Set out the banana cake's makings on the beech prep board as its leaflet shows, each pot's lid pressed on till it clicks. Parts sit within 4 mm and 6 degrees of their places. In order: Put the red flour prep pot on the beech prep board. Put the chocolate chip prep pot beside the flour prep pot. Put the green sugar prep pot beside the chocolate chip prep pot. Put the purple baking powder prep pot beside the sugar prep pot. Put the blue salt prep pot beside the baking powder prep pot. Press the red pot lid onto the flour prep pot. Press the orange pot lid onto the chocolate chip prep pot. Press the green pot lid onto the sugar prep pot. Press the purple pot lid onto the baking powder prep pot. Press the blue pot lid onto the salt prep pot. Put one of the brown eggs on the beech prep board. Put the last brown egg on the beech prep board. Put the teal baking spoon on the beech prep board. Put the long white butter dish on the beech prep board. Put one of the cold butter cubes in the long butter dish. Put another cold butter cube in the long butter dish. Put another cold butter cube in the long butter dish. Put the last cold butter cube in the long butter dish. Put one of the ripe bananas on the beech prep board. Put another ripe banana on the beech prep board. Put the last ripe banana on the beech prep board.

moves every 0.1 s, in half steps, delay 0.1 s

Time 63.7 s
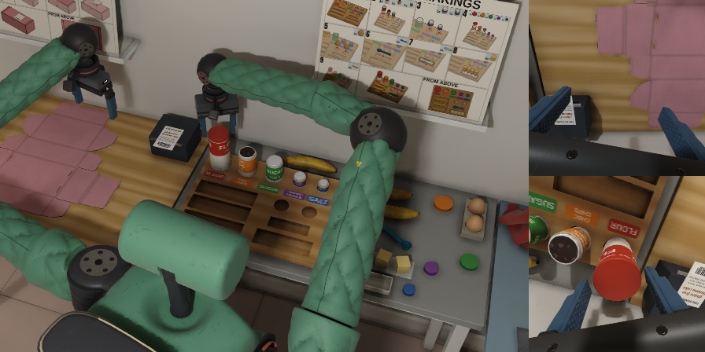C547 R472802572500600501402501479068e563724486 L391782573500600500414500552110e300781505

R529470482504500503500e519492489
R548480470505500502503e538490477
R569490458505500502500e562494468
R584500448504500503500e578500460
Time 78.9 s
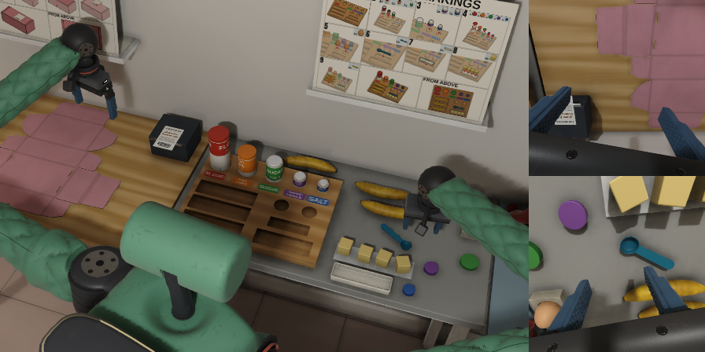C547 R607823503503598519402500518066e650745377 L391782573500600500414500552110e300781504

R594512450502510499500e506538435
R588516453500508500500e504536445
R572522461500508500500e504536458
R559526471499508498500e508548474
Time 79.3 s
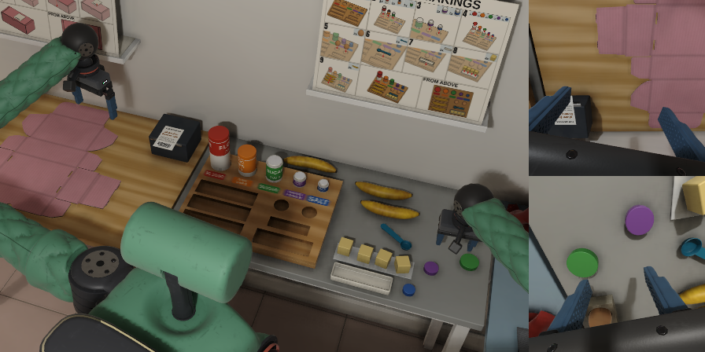C547 R627826493505598519403500525066e652755360 L391782572500600500414500552110e300781504

R539522484
R522518490500502500500
R511506495
R503500496
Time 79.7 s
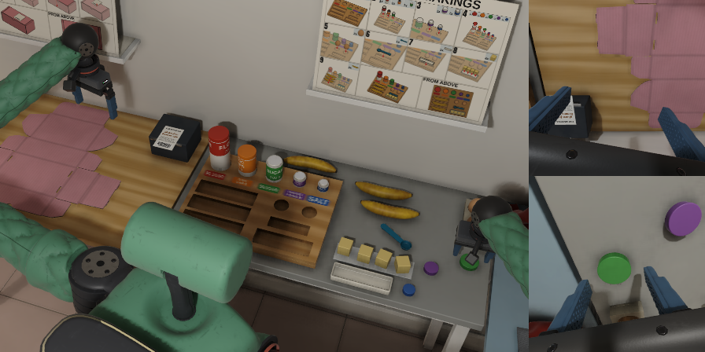C547 R637831489506598519404500528066e653762355 L391782573500600500414500552110e300781504

hold
hold
R500504500
R500510500
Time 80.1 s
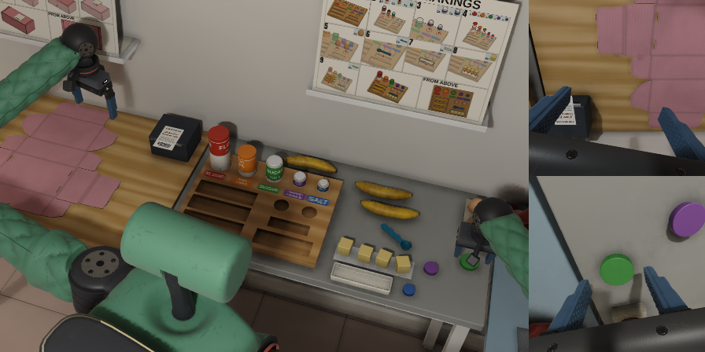C547 R637832489506598519404500528066e653762355 L391782573500600500414500552110e300781504

R501520502
R502528504
R502524504
R502514499502500499500
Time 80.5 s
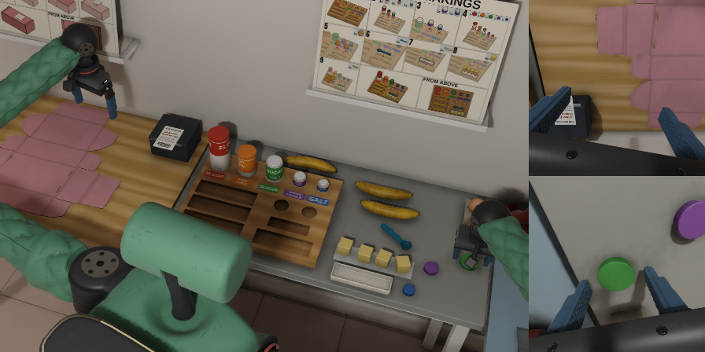C547 R637836490506598519404500528066e654764356 L391782573500600500414500552110e300781504

R501506497
hold
hold
R500498500500500500460
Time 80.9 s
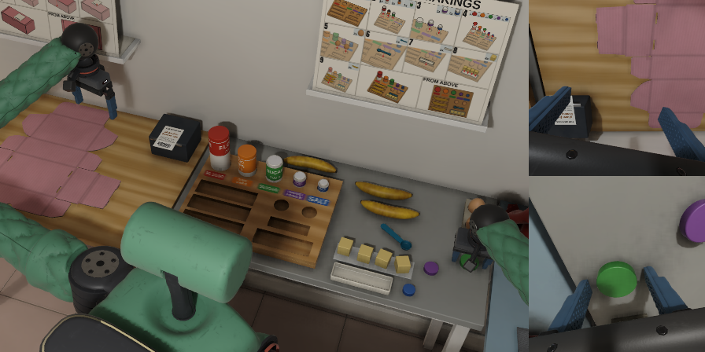C547 R637839490506598519404501528066e654764356 L391782573500600500414500552110e300781504

R500498500500500500460
R499498498500500500460
R500498496500500500490
R501498497501500502490
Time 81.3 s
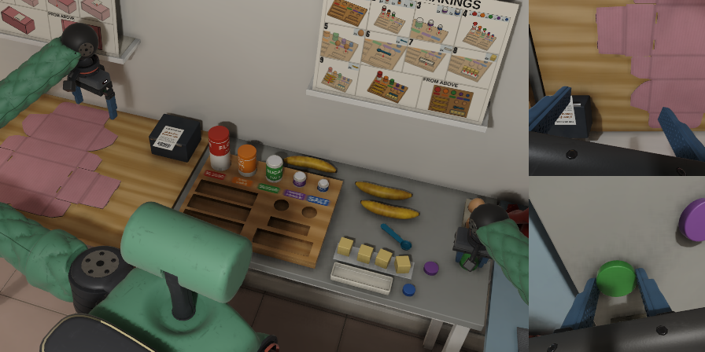C547 R637839491506598519404501528047e654764357 L391782573500600500414500552110e300781504

R501498497501500502490
hold
hold
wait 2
R499488498
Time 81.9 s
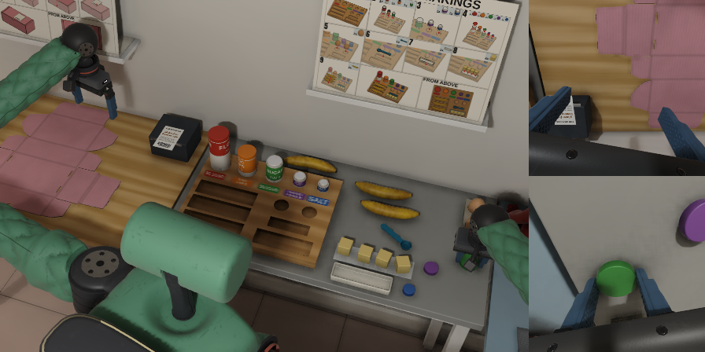C547 R637839490506598519404500528046e654765356 L391782573500600500414500552110e300781504

R499478498
R494470501e499486512
R486468507e499478516
R465468519
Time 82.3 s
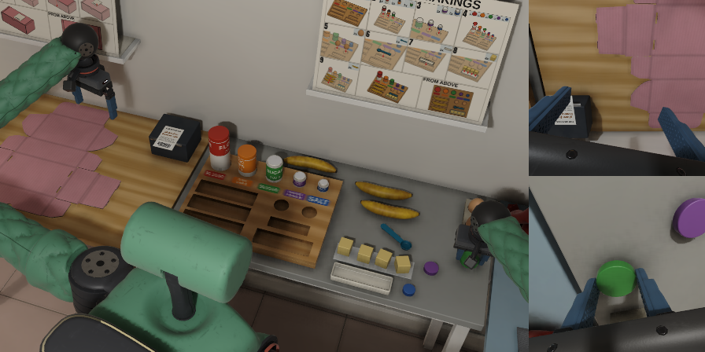C547 R637835491506598519404500528046e653763356 L391782573500600500414500552110e300781504

R445474529
R426478540
R413482546e497466581
R408486549e493460588
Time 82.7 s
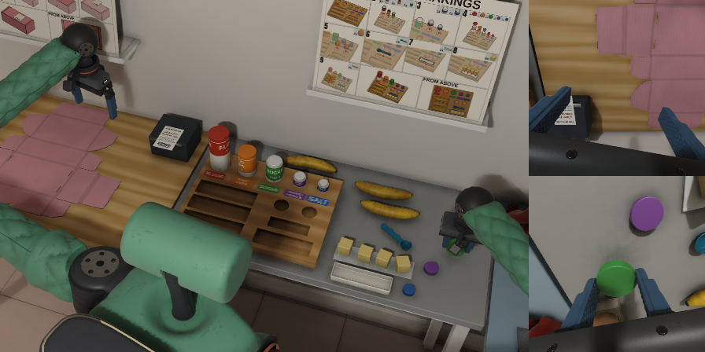C547 R625829497506598519404500528046e653758365 L391782573500600500414500552110e300781504

R410486548500502500500e491464591
R410484548e487468593
R412484547e484470592
R412482547e481472594
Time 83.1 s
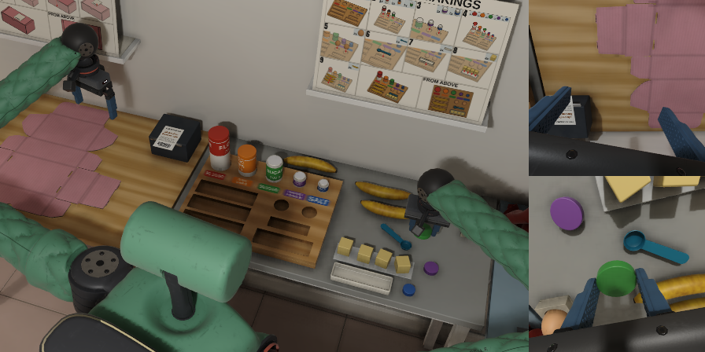C547 R605827508507598519404501529046e651750384 L391782573500600500414500552110e300781504

R410480548e476470594
R412480547e472470594
R410478548e468472595
R410478548e464474595
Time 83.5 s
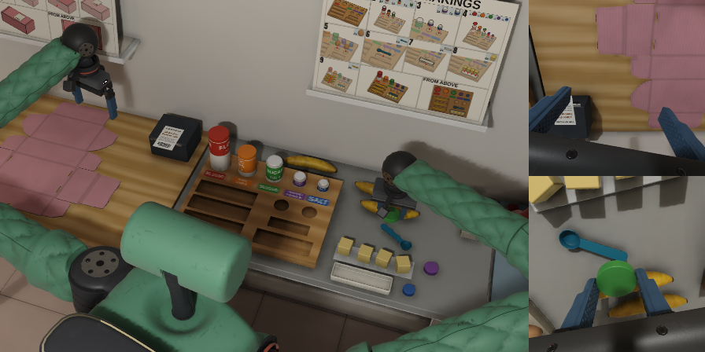C547 R585823519506598519404501529046e646742403 L391782573500600500414500552110e300781504

R412480547e459476595
R413478549e458478592
R410478548503502501500e450480595
R412480547e449484591
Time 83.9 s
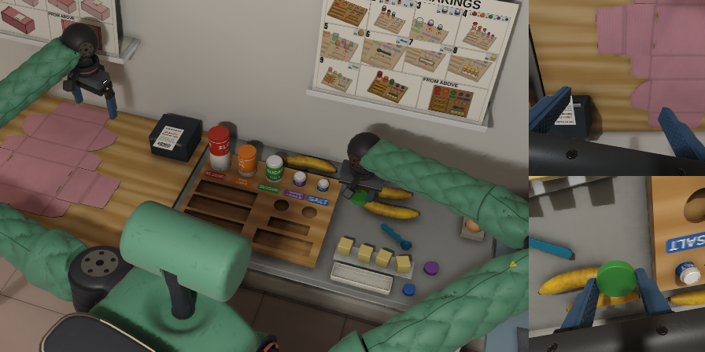C547 R565819530506598519404501529046e637736422 L391782573500600500414500552110e300781504

R410478548e444484591
R412480547e441484589
R412478547e437486586
R412478547e434490585
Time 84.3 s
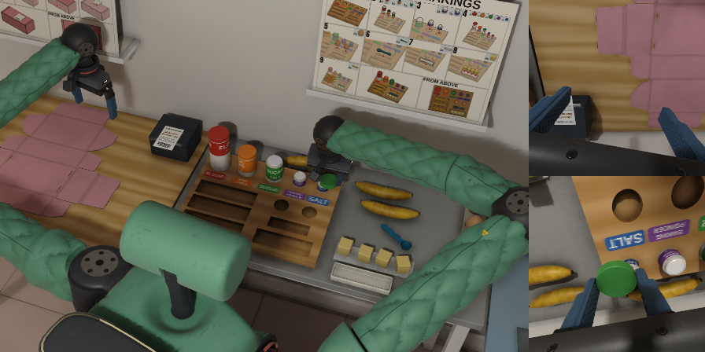C547 R545815541507598519405500530046e625731440 L391782573500600500414500552110e300781504

R413480546e433494581
R412482547e431496578
R415488545e428502577
R426498540500500500500e435506569
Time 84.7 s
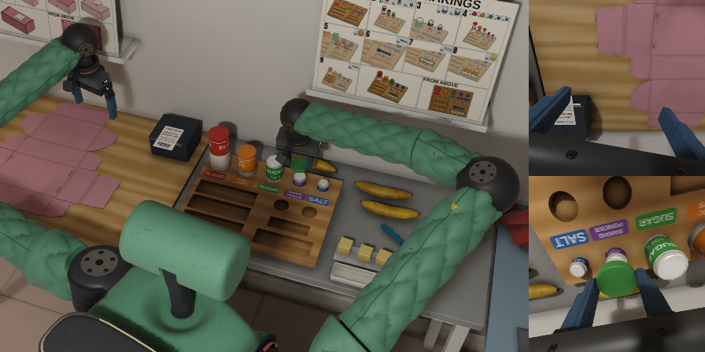C547 R525811552506598519405500530046e611727456 L391782573500600500414500552110e300781504

R443506530
R462510518
R480510510
hold
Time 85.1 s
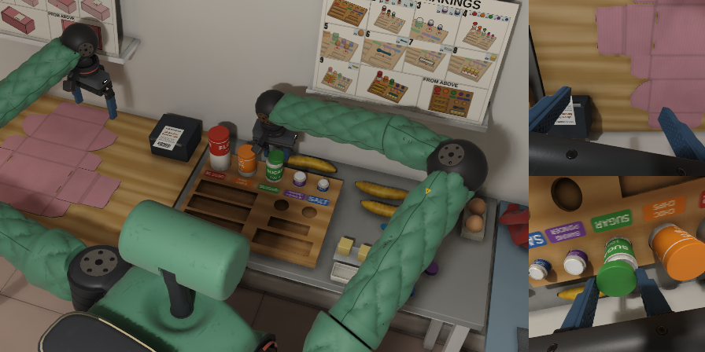C547 R512813560507598519405501530046e600728467 L391782573500600500414500552110e300781504

hold
hold
hold
R501500497
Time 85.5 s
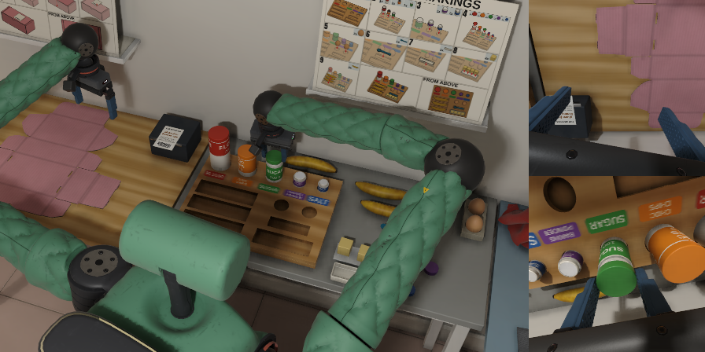C547 R511813560506598519405500530046e599729468 L391782573500600500414500552110e300781504

R501502497502502499500
R501506497
R501506497
R501506497
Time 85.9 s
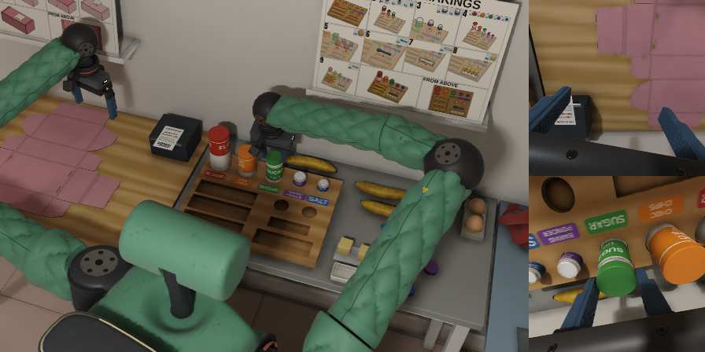C547 R511815560507598520405501531046e599729468 L391782573500600500414500552110e300781504

R501502497
R501500497
hold
hold
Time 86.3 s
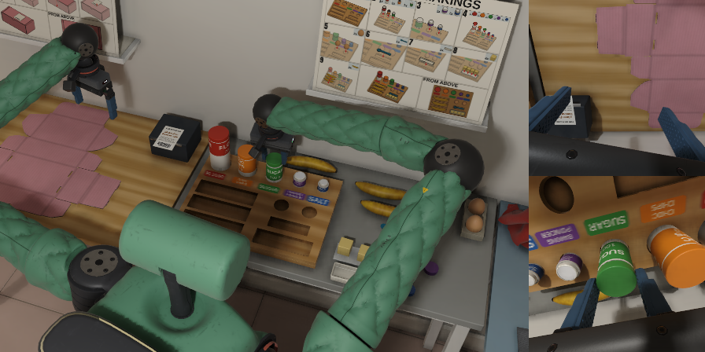C547 R511816560507598520405501531046e599730468 L391782573500600500414500552110e300781504

hold
R501502497
R501508497
R498512496
R499516498
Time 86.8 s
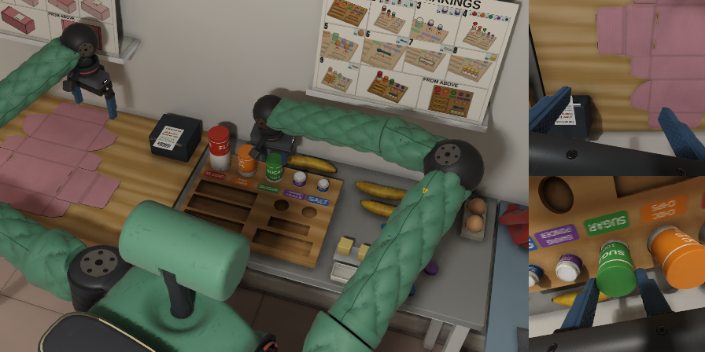C547 R511816560507598520405500531046e599730468 L391782573500600500414500552110e300781504

R501516497
R500514496
R500508496
R501502497e492508511
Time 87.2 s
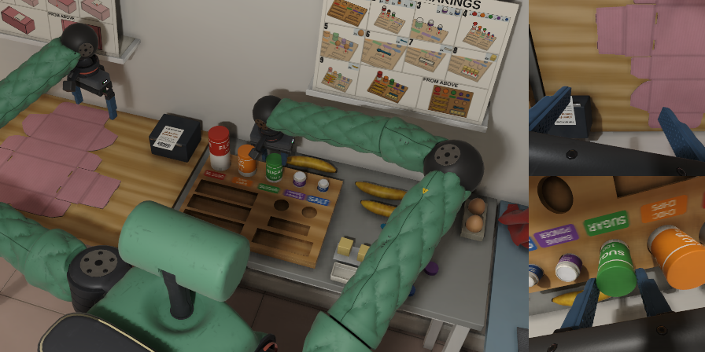C547 R511817560507598520405501531046e599730468 L391782573500600500414500552110e300781504

R500496496e493504508
R500492496e493502508
hold
R501492497
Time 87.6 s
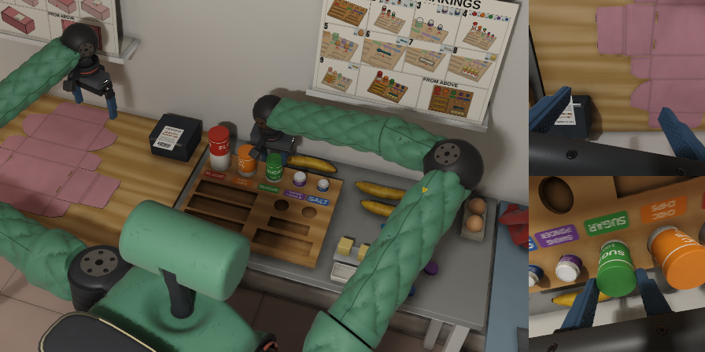C547 R511816560507598520405501531046e599729468 L391782573500600500414500552110e300781504

hold
hold
R499498498
R499500498500500500511
R501500497
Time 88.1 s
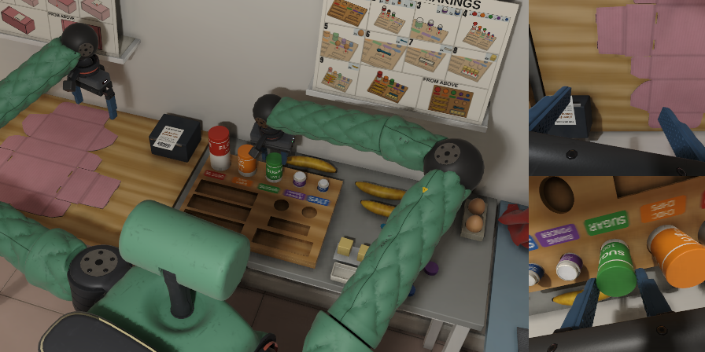C547 R511816560507598520405500531046e599729468 L391782573500600500414500552110e300781504

hold
hold
R500496496
R500488496
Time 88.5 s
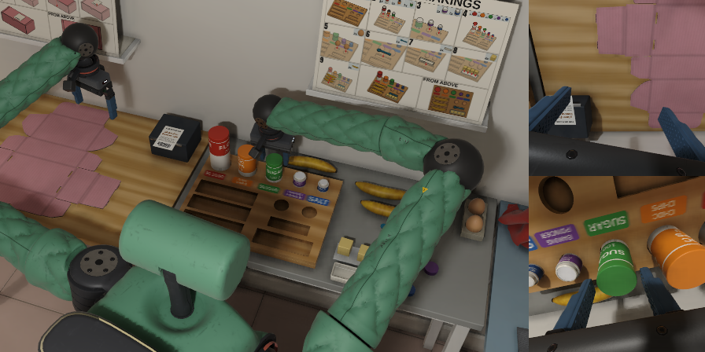C547 R511816560507598519405501531057e599729468 L391782573500600500414500552110e300781504

R499478494
R502468490
R506466486
R523470473e514492482
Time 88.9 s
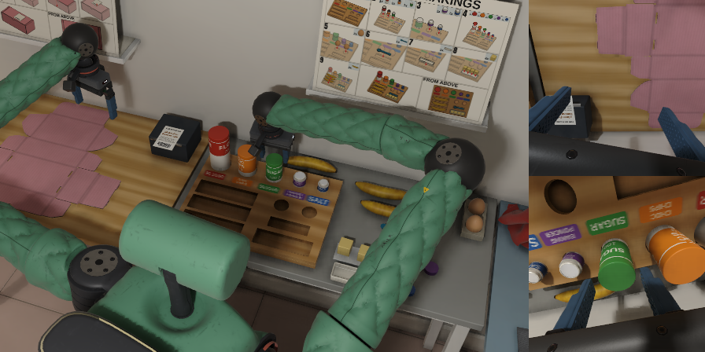C547 R511812559507598520405501531057e600728467 L391782573500600500414500552110e300781504

R540480463500500500497e529494468
R559488452e547502455
R574496442e558508445
R583502438e564510436
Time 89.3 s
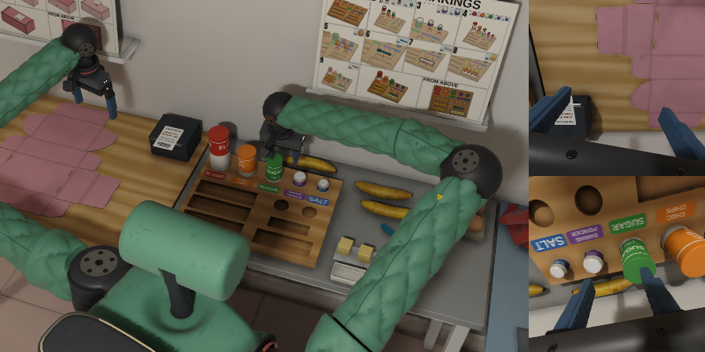C547 R519808552507598520405500531057e607725458 L391782573500600500414500552110e300781504

R585504437498498501500e564514434
R586506434e564518429
R584508435500500500500e560518427
R584510435e555522425
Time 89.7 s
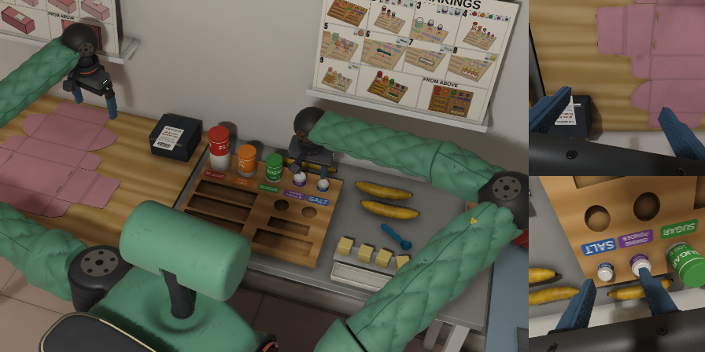C547 R538809539506598520405500530054e622727441 L391782573500600500414500552110e300781504

R587508436e553524421
R585508437e549526423
R585510437e546526420
R588512438e543530415
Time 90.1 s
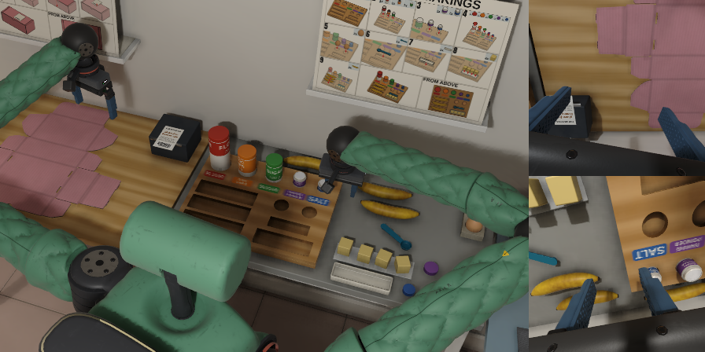C547 R556812525506598520405500530054e635731421 L391782573500600500414500552110e300781504

R588510438e541534414
R586508439e536534414
R583508438500498500500e531534412
R584510435e526536407
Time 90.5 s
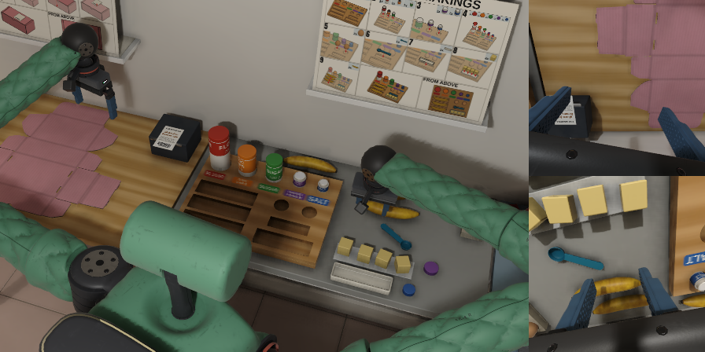C547 R576815512506598520405500530054e645738400 L391782573500600500414500552110e300781504

R584510435
R582512436
R579518433e514542413
R573526436
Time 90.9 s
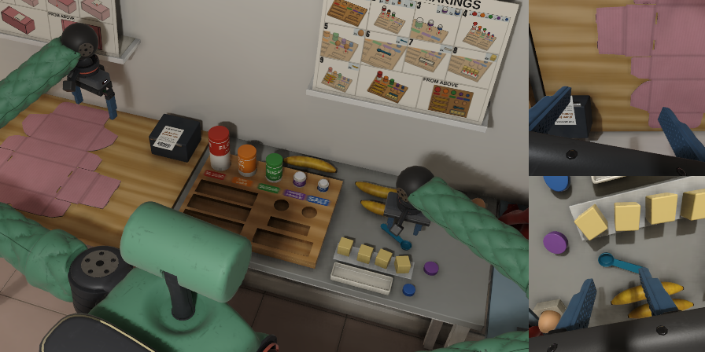C547 R594817498506598520404499529054e651748377 L391782573500600500414500552110e300781504

R563534443499500498500
R549544454
R535546467
R520536482
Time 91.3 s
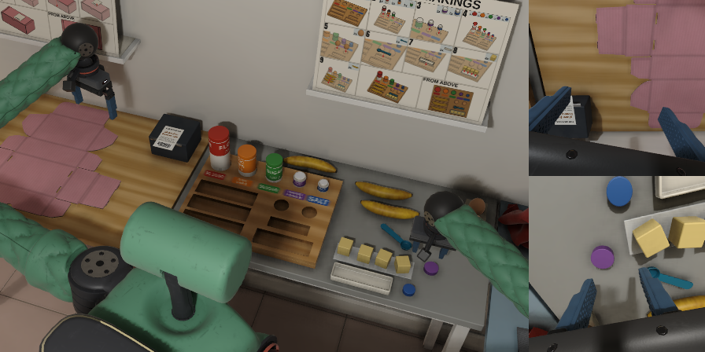C547 R608826486506598520404500529054e653758359 L391782572500600500414500552110e300781504

R510526489500498500500e500508500
hold
hold
R501498497
